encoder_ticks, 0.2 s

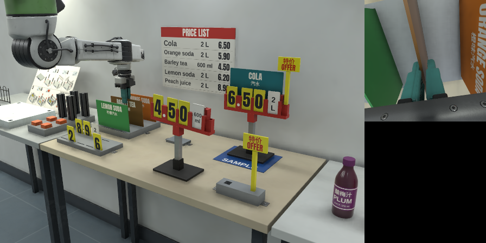R joints -5 84 -96 39 -89 81 -51, 906 318 969, 0 0 -100, 100 9 0, 10. Torso joints 487. Base. Camera -177 -1060 1389, 70 65 -30, 67 -74 -2
1990,3001,951,2495,1037,2970,1470,10,487,0,0,2048

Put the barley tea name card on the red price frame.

1990,3001,951,2495,1036,2970,1470,0,487,0,0,2048
